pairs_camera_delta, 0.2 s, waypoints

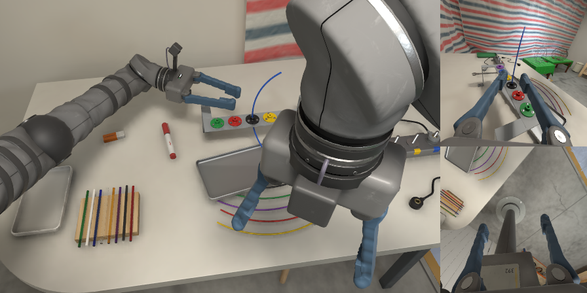R 88 104 368, 1 67 74, 88 34 -32, 124. L 31 -122 838, 95 28 -15, -31 73 -61, 30. Camera 1510, -2 -67 -74

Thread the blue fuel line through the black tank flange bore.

R: position x=+0 y=+0 z=+0 | L: position x=-32 y=-19 z=-6 rotation rx=+0.0 ry=+0.1 rz=+0.0
